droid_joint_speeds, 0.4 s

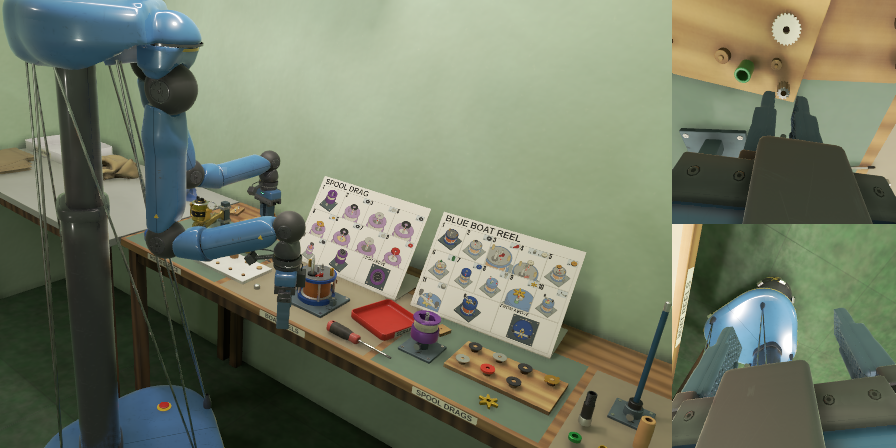R joints 35 -9 121 0 -112 -14, 316 -383 130, 0 0 -100, -36 -93 0, 94. L joints 21 13 84 0 -97 2, 484 372 64, -1 0 -100, 39 -92 0, 19. Torso joints 749. Base. Camera -90 -1574 862, 37 85 -36, 93 -37 8

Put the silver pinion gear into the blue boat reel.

[0.00, 0.00, 0.00, 0.00, 0.00, 0.00, 0.00, 0.00, -0.01, -0.06, 0.00, 0.08, 0.06, 0.80, 0.000, 0.000, 0.000, 0.000]
